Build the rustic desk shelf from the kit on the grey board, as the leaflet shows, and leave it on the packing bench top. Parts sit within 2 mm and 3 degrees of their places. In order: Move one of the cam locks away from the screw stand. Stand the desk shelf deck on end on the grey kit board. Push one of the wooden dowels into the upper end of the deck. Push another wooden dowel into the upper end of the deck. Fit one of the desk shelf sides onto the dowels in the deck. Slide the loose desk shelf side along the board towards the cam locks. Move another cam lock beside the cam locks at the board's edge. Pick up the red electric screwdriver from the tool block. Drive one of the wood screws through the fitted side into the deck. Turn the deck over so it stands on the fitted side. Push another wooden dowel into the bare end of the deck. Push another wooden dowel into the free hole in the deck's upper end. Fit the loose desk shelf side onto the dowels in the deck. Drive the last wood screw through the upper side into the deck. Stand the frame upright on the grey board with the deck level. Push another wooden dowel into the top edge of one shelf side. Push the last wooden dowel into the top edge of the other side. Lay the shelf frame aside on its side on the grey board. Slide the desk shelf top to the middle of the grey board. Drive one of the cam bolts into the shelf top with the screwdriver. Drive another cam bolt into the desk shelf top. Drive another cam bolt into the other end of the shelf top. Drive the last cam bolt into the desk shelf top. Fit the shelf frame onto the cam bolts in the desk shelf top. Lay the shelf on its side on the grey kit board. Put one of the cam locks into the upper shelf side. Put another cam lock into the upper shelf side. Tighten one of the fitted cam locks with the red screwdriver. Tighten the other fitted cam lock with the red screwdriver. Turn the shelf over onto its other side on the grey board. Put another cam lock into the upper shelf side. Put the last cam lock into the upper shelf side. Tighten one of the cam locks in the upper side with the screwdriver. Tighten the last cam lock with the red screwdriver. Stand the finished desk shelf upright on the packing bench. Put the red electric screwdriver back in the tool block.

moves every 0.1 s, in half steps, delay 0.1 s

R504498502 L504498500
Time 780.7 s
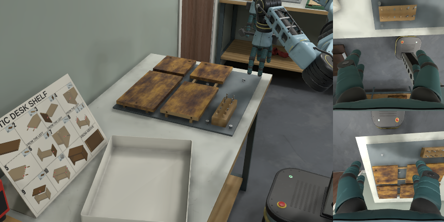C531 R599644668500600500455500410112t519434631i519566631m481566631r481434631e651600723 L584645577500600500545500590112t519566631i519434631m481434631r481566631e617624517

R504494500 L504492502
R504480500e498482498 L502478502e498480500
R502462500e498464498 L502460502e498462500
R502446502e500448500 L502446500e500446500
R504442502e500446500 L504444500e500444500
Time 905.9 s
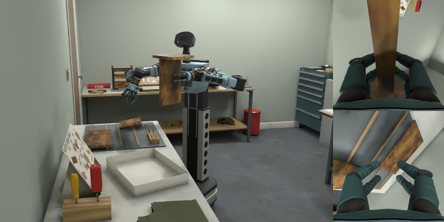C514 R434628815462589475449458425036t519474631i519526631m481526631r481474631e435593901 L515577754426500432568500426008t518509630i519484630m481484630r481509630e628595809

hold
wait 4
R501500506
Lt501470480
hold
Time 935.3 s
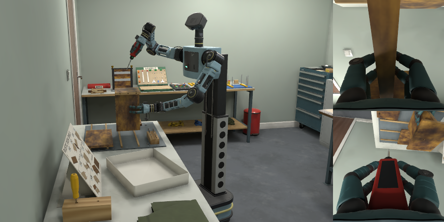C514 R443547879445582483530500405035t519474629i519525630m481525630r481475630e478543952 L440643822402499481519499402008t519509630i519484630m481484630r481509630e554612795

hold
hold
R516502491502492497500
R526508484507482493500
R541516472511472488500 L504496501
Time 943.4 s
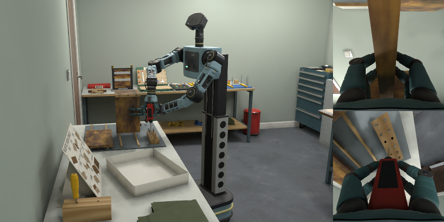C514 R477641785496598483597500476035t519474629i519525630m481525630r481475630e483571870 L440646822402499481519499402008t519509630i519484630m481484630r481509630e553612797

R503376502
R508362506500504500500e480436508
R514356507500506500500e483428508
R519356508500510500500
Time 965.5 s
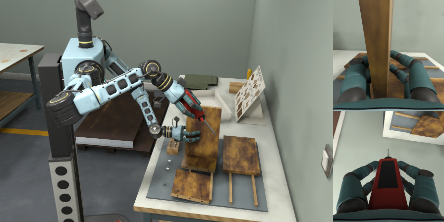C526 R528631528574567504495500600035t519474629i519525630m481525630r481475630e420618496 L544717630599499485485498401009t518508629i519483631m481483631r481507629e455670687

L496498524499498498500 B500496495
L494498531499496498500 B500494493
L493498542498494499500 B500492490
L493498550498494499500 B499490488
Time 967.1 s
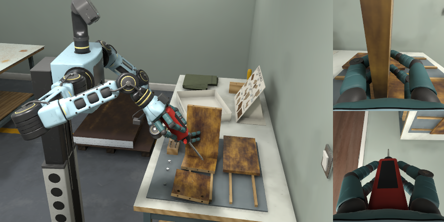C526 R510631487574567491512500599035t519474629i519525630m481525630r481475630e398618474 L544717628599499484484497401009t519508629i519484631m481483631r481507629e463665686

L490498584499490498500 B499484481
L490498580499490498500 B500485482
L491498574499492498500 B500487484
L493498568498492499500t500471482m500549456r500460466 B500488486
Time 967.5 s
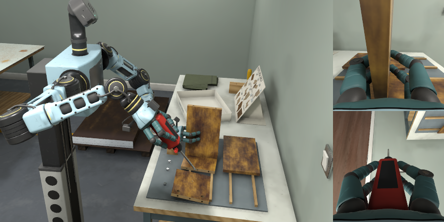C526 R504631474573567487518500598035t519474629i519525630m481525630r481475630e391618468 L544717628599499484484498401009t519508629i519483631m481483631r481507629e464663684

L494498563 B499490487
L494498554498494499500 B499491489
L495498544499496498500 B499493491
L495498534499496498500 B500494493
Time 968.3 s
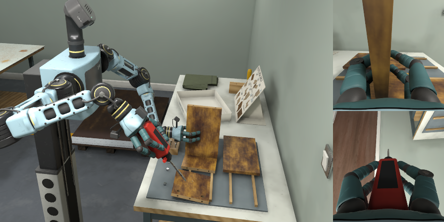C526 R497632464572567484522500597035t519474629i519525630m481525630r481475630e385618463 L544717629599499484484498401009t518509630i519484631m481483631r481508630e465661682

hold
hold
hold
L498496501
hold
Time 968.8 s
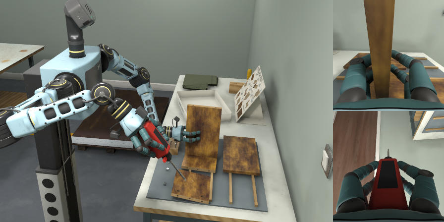C526 R497631464572567484522500597035t519474629i519525630m481525630r481475630e385618463 L544717629599499484484498401009t518509630i519484631m481483631r481508630e465661683

hold
hold
hold
hold
hold
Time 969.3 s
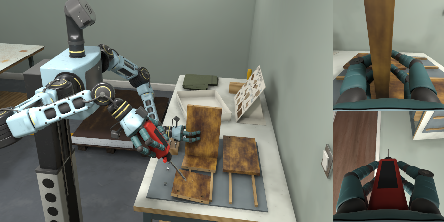C526 R497631464572567484522500597035t519474629i519525630m481525630r481475630e385618463 L544717629599499484484498401009t518509630i519484631m481483631r481508630e465661683

hold
hold
L497498503500500500500t500482491i500533480m500533480r500474485
Lt500498499i500503499m500503499r500497499
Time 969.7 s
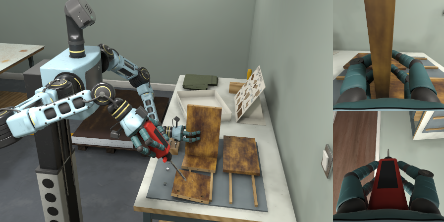C526 R497631464572567484522500597035t519474629i519525630m481525630r481475630e385618463 L544717629599499484484498401009t518509630i519484631m481483631r481508630e465660683

L498498506502502501500t500502500i500498500m500498500r500502500
L498500506502504501500t500504500i500496500m500496500r500504500
L500500508502506501500t500511500i500492500m500492500r500512500
L500500508502506501500t500515501i500490500m500490500r500516500
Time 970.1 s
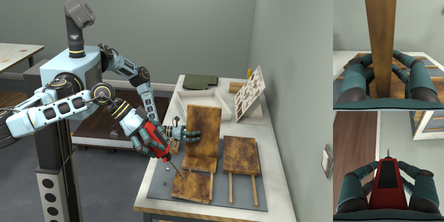C526 R497631464572567484522500597035t519474629i519525630m481525630r481475630e385618463 L544717630598499482482499402020t518515630i519479631m481478631r481514630e465660683

L500500508502506501500t500511501i500495500m500496500r500512500
R497496503 L496498507t500505501i500499500r500506501
L480498507502502501500m500502500r500501500
L458498510
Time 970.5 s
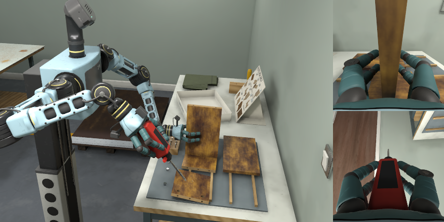C526 R497631464572567484522500597035t519474629i519525630m481525630r481475630e385618463 L543717631598500480480500402035t518526631i519474631m481474631r481525631e464659685

L430500517i500501500
L408500521498500499500
L393498530490498506500
L398494535476496512500
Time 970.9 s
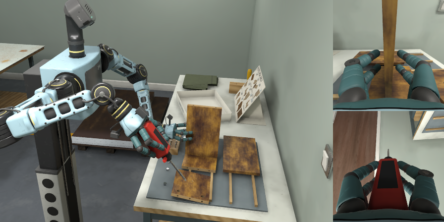C526 R497631464572567484522500597035t519474629i519525630m481525630r481475630e385618463 L530717634598501480480499402035t518526631i519475631m481475631r481525631e459658691

L430492540456492526500
L466488543437490535500
L493486544425486542500
L501486544421482543500e479446542
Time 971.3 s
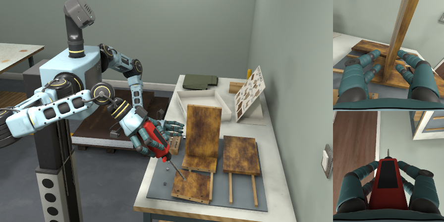C526 R497631464572567484522500597035t519474629i519525630m481525630r481475630e385618463 L521716641598514483489466407035t518526631i519475631m481475631r481525631e453651699

L503486542418476545500e480446536
L503488544421472543500
L503488544421470543500
L503488544423466542500
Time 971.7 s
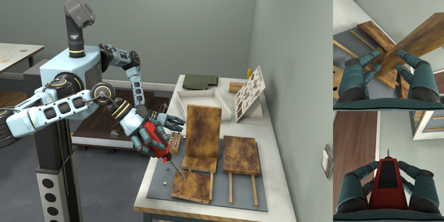C526 R497631465572567484522500597035t519474629i519525630m481525630r481475630e385618463 L522714648594532487516427433035t518525631i519475631m481475631r481525631e449642705

L503490544425462542500
L503492542427458541500
L505494543429454542500
L505496543430452540500
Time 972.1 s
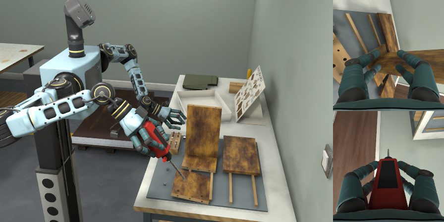C526 R497631465572567484522500597035t519474629i519525630m481525630r481475630e385618463 L523713655586550490547415476034t518525631i519475631m481475631r481525631e445635709

Rt499530487i501455470m501455472r501545471 L505498545432446540500
L503500544436444539500
L505502545439440538500
L503504544440438538500
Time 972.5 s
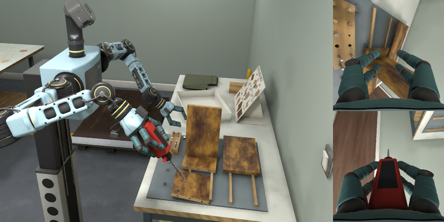C526 R497631465572567484522500597035t518474629i519525630m481525630r481475630e385618463 L524714662575566494565429526034t518525631i519475631m481475631r481525631e442630711

L505506545443434537500
L503506542445430535500
L503510542450428534500
L503510542452426535500
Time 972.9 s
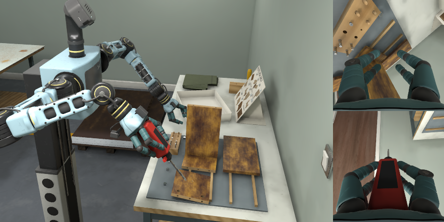C526 R497631465572567484522500597035t518474629i519525630m481525630r481475630e385618463 L525715670561579497557458571034t518525631i519475631m481475631r481525631e442628711

L503512544456424534500
L505512543460422533500
L504514540465426530500
L504512534470434527500
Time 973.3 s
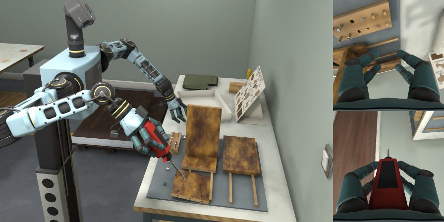C526 R497631465572567484522500597035t518474629i519525630m481525630r481475630e385618463 L526718677545589501524487596034t518525631i519475631m481475631r481525631e444629710

L501510527477448523500
L501506521483462516500
L499502512491478510500
hold
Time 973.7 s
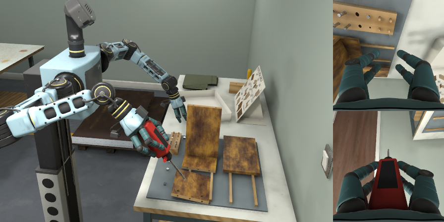C526 R497631465572567484522500597035t518474629i519525630m481525630r481475630e385618463 L526720681535594500499500600034t518525631i519475631m481475631r481525631e446630709

hold
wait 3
L498500501
L498502501
hold
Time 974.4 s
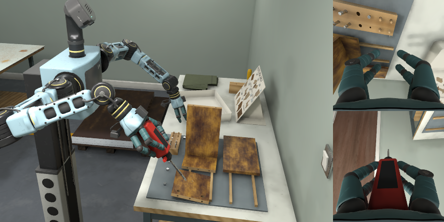C526 R497631465572567484522500597035t518474629i519525630m481525630r481475630e385618463 L526720681534594501498500600034t518525631i519475631m481475631r481525631e447630709

L498500499
hold
hold
L498532501t500494500i500505500m500505500r500496501
L498566501e522524487
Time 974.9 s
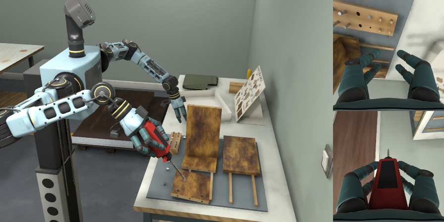C526 R497631465572567484522500597035t518474629i519525630m481525630r481475630e385618463 L526721681534594501498500600032t518524631i519476631m481476631r481524631e447631709

L498594501t500494500i500505500m500505500r500495500e532536479
L500592500t500495500i500505500m500505500r500494500e533538478
L498566501t500498499i500502499m500502499r500497499e525528482
Lt500492497i500512496m500512496r500488496e511516490
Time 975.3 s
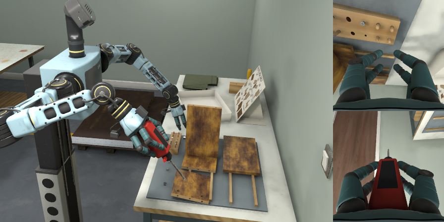C526 R497631465572567483522500597035t518474629i519525630m481525630r481475630e385619463 L526736681534594500498500600020t518517631i519481631m481481631r481518631e452637705

L496508501t500499500i500502500m500502500r500498500
Lt500495499i500508498m500508498r500492498
Lt500490496i500515494m500515494r500485494
Lt500502501i500497501m500497501r500503501
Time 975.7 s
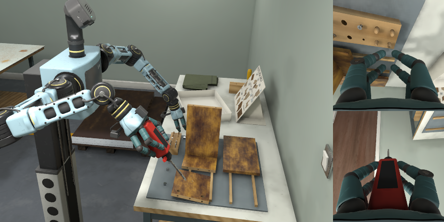C526 R497631465572567484522500597035t518474629i519525630m481525630r481475630e385618463 L526737681534594501498500600003t518510629i519491628m481491628r481508628e452637705

hold
hold
hold
L498508501501498498500i500498501
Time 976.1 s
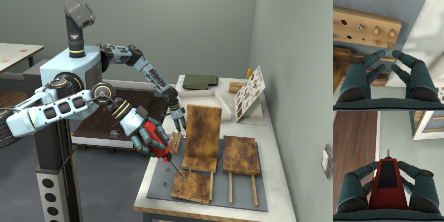C526 R497631465572567484522500597035t518474629i519525630m481525630r481475630e385618463 L526737681534594501498500600015t518515631i519485630m481485630r481515631e452637705

L495518503
L495528503
L495528503
L495520503
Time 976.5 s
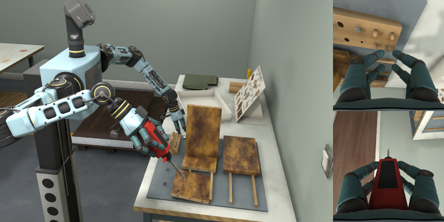C526 R497631465572567484522500597035t518474629i519525630m481525630r481475630e385618463 L526741681535594501497500600016t518516631i519484631m481484631r481516631e453639704

hold
hold
hold
Lt500495500i500505500m500504500r500496500
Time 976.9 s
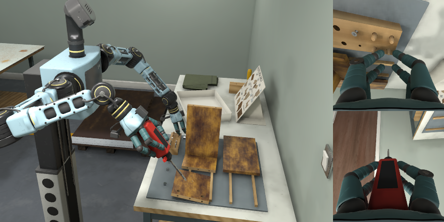C526 R497631465572567484522500597035t518474629i519525630m481525630r481475630e385618463 L525742682535594501497500600016t518516631i519484631m481484631r481516631e453640704

hold
Lt500495500i500505500r500496500
Lt500500499i500505500m500504500r500496500
Li500505500m500504500r500496500
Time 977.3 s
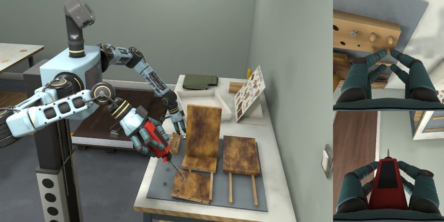C526 R497631465572567483522500597035t518474629i519525630m481525630r481475630e385618463 L525742682535594501497500600007t518512631i519489631m481488631r481511631e453640704

Li500499500r500496501
Lt500501500m500504500r500496500
Li500498500m500504501r500495500
hold
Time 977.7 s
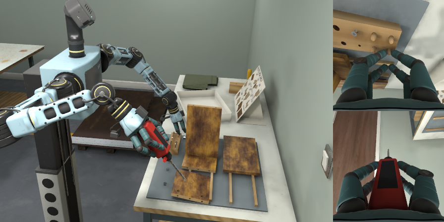C526 R497631465572567484522500597035t518474629i519525630m481525630r481475630e385618463 L525742682535594501497500600008t518513631i519489631m481492631r481507631e453640704

Lt500499500i500503499m500501499r500497499
Lt500495499i500509497m500507496r500492496
Lt500492497i500513495m500511494r500488494
Lt500495498i500509496m500509496r500490495
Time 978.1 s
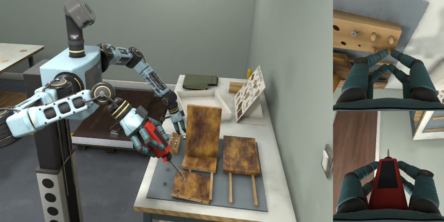C526 R497631465572567484522500597035t518474629i519525630m481525630r481475630e385618463 L525742682535594501497500600003t518511630i519492630m481493631r481505631e453640704

Lt500495498m500509496
Li500509496
hold
Lm500510495r500490495
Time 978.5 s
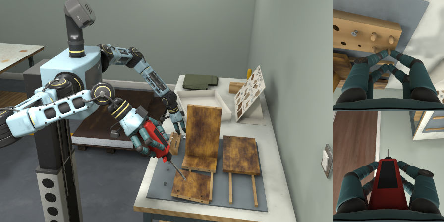C526 R497631465572567484522500597035t518474629i519525630m481525630r481475630e385618463 L525742682535594501497500600003t518511630i519492630m481493631r481505631e453640704

hold
Lt500494498
Lr500489495
L498494499i500510496m500511495
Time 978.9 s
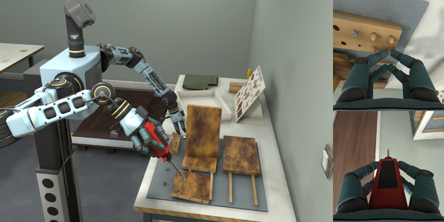C526 R497631465572567484522500597035t518474629i519525630m481525630r481475630e385618463 L525742682535594501497500600003t518511630i519492630m481493630r481505631e453640704

L498482499
L498460501
L498434501
L498408501
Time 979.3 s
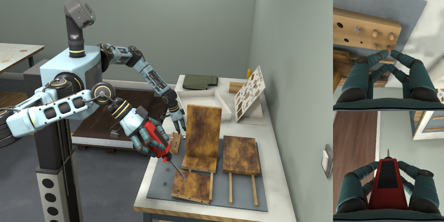C526 R497631465572567484522500597035t518474629i519525630m481525630r481475630e385618463 L525737681535594501497500600003t518511630i519492630m481493630r481505631e451637706

L498384501
L498368501500504500500
L498360501500506500500
L498360501500508500500
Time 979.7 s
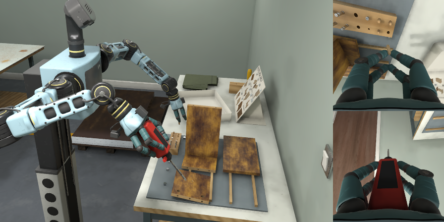C526 R497631465572567483522500597035t518474629i519525630m481525630r481475630e385618463 L525716682535594501498500600003t518511630i519492630m481493630r481505631e445628710

L498360501499508502500
L498360499498508501500
L498360499498508501500
L501360498500508500500
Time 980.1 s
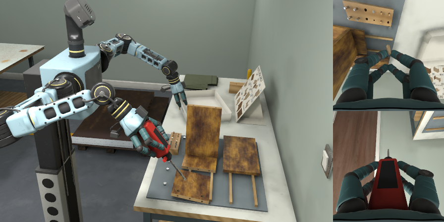C526 R497631465572567483522500597035t518474629i519525630m481525630r481475630e385618463 L525692681535594499503500600003t518511630i519492630m481493630r481505631e438621712

L506360491500508500500
L519370476500510500500
L535384453499510502500
L554410427499510502500
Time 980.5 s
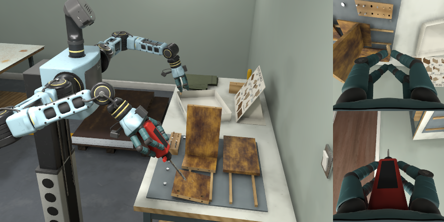C526 R497631465572567483522500597035t518474629i519525630m481525630r481475630e385618463 L528670678535594497508500600003t518511630i519492630m481493630r481505631e440620712

L569440408500508500500e607520464
L579468396500508500500e614520449
L580486391501508498500e613516438
L579494388e609514429
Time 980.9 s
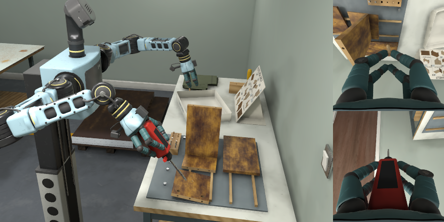C526 R497631465572567483522500597035t518474629i519525630m481525630r481475630e385618463 L541662662533594496513500599003t518511630i519492630m481493630r481505631e458624704

L579498388499506498500
L581498389499506498500
L581498389499508498500
L580500393
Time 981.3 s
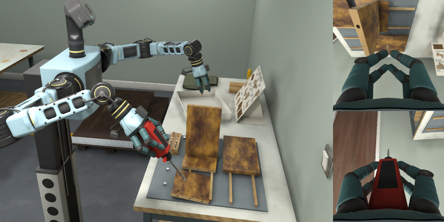C526 R497631465572567483522500597035t518474629i519525630m481525630r481475630e385618463 L555662642533594494516500599003t518511630i519492630m481493630r481505631e475625690

L574502399501506498500
L558514420
L536528447501504498500
Ri499455470m499455472r499545471 L517534475
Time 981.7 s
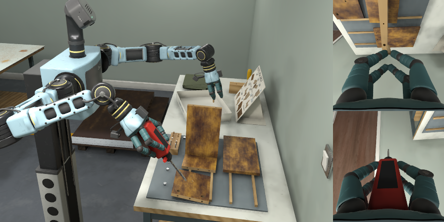C526 R497631464572567484522500597035t518474629i519525630m481525630r481475630e385618463 L566664627533594494519500598003t518511630i519492630m481493630r481505631e485625674

L505526495
Rt501530487i499455470m499455472r499545471
Ri499455470m499455472r499545471
Ri499455470m499455472r499545471
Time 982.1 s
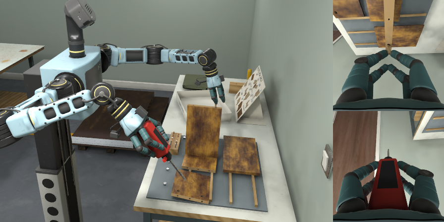C526 R497631465572567483522500597035t519474629i519525630m481525630r481475630e385618463 L567667626533594493520500598003t518511630i519492630m481493630r481505631e486627673

Ri499454470m499455472r499545471
Ri499454470m499455472r499545471
Ri499454470m499456473r499545472
Ri499454470m499456473r499545472
Ri499454470m499456473r499545472
Ri499454470m499455473r499545472
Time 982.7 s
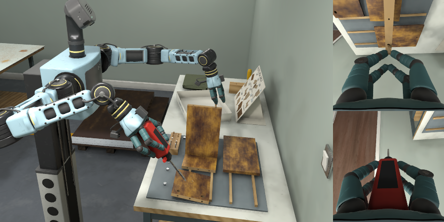C526 R497631464572567484522500597035t520474629i519525630m481525630r481475630e385618463 L567667626533594493520500598003t518511630i519492630m481493630r481505631e486627673

hold
hold
L497498503
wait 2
L498498506
hold
L499502504
L499506504
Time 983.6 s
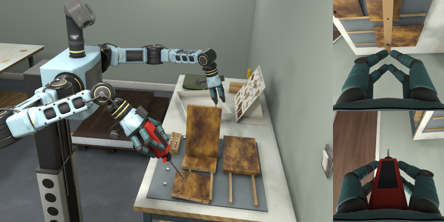C526 R497631464572567484522500597035t520474629i519525630m481525630r481475630e385618463 L567667626533594493520500598003t518511630i519492630m481493630r481505631e486627673

L497508503
L497510503
hold
hold
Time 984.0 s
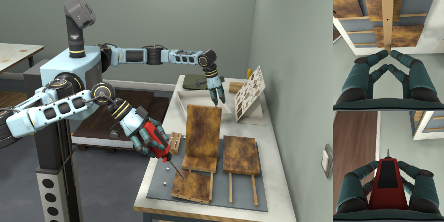C526 R497631464572567484522500597035t520474629i519525630m481525630r481475630e385618463 L567669626533594493520500598003t518511630i519492630m481493630r481505631e485627673

hold
hold
Lt500497499i500505498m500505498r500494498
Lt500499500i500499500m500501500r500501500
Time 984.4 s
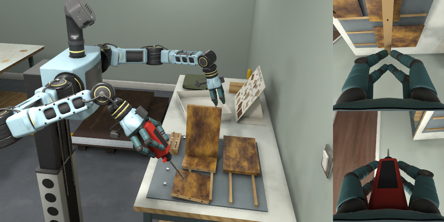C526 R497631464572567484522500597035t520474629i519525630m481525630r481475630e385618463 L567669626533594493520500598003t518511630i519492630m481493630r481505631e485628673

Lt500502500i500498500m500498500r500502500
Lt500504500i500496500m500496500r500504500
Lt500508500i500492500m500490500r500511500
hold
